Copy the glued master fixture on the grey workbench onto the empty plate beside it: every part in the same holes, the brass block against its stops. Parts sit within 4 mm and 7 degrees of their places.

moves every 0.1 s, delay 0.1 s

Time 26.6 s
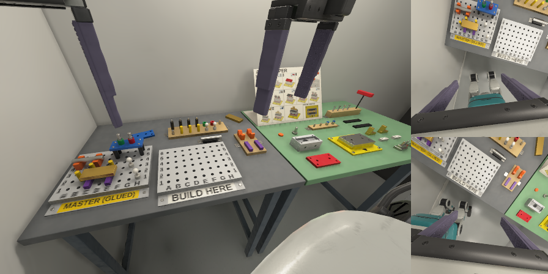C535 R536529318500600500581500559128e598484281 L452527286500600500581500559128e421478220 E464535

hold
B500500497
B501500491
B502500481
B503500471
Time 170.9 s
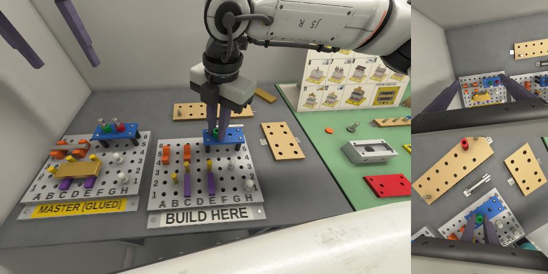C552 R506581316501600500576500435021e581519310 L416544340500600500600500507122e403495268 E488551

hold
R500501500500500500510
R500501500500500500508
hold
hold
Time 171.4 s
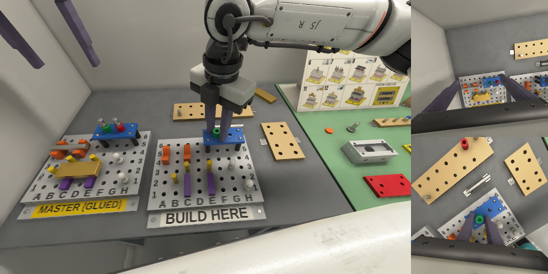C552 R506581316501600500576500435031e581519310 L416544340500600500600500507122e403495268 E488551

R500497500
R500491500
R500480502500500500504
R502468504
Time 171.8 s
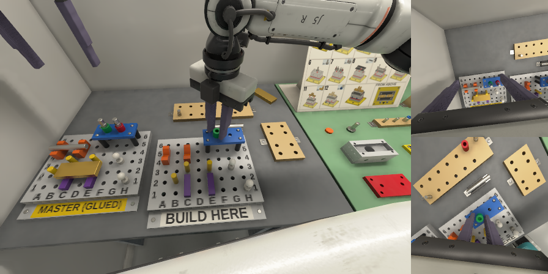C552 R506578316500600500576500435029e581519310 L416544340500600500600500507122e403495268 E488551

R505466514
R510474528
R515487540
R518500547
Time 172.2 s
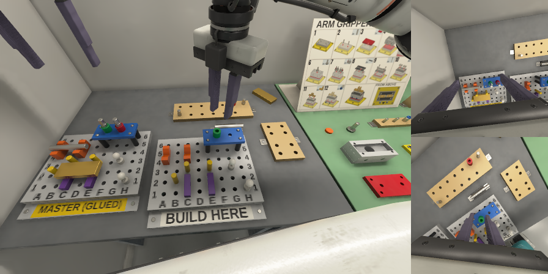C552 R509565325500600500576500435033e581514309 L416544340500600500600500507122e403495268 E488551

R519510550
R519517550
R518522549e497509503
R517525547e495509503
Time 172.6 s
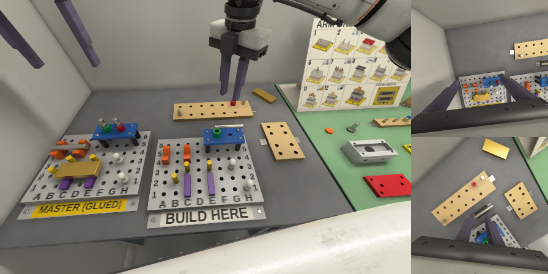C552 R518570346500600499576499435033e581517309 L416543340500600501600500507122e403495268 E488551

R516526543
R514527538
R511526530
R507523521
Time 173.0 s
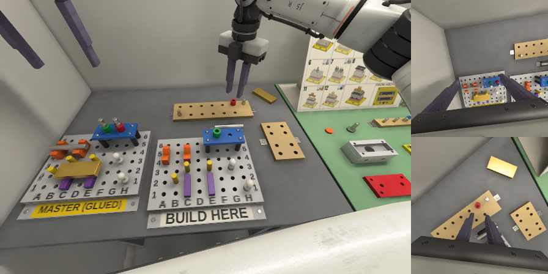C552 R524581364500600499576499435033e577522311 L416544340500600500600500507122e403495268 E488551

R503519512
R501513505
R500508502
R500503501
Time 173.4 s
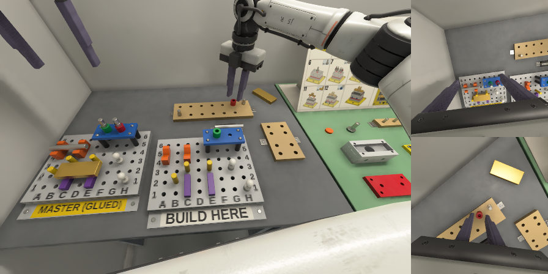C552 R526589368500600500576499435033e575526312 L416544340500600500600500507122e403495268 E488551

hold
hold
R500504500
R500509500
R500513500
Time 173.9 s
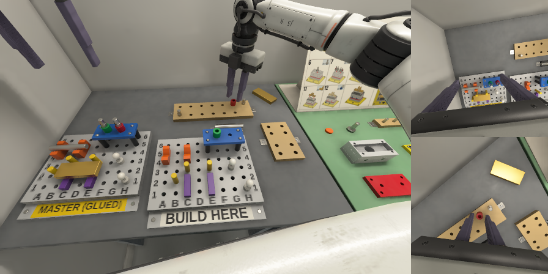C552 R526590368500600500576500435033e576527312 L416544340500600500600500507122e403495268 E488551

R500514500
R500511500
R500507500
hold
